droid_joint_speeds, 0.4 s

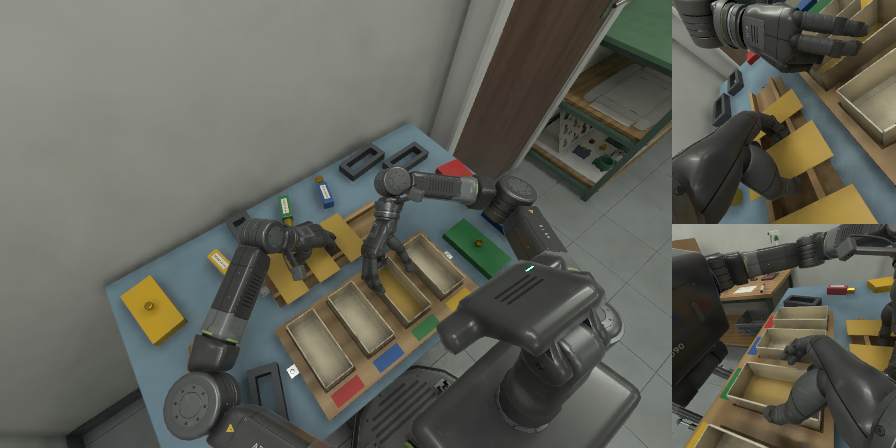R joints 93 36 -70 95 136 -86 -11, 384 -56 876, -74 1 -68, 1 100 0, 72, tips 15 3 124, 24 90 125, 6 90 125, -10 40 66, -21 39 60. L joints 102 32 -78 86 109 -70 -39, 553 49 831, 0 -1 -100, 0 100 -1, 60, tips 15 -10 124, 24 -84 125, 6 -85 125, -10 -41 64, -22 -39 58. Torso joints 124. Base. Camera 206 227 1586, 45 -31 -84, -58 -81 -1

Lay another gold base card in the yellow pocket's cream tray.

[0.05, -0.03, 0.00, -0.04, -0.04, -0.02, -0.02, 0.24, 0.000, 0.000, 0.000, 0.000, 0.000, 0.000, 0.000, 0.003, 0.000, 0.000, 0.000, 0.000, 0.000, 0.000, 0.000, 0.19, -0.02, 0.05, -0.06, 0.15, -0.16, 0.06, 0.41, 0.000, 0.000, 0.000, 0.000, 0.000, 0.000, 0.000, 0.000, 0.000, 0.000, 0.000, 0.000, 0.000, 0.000, 0.000, 0.003, 0.000, 0.000, 0.000]
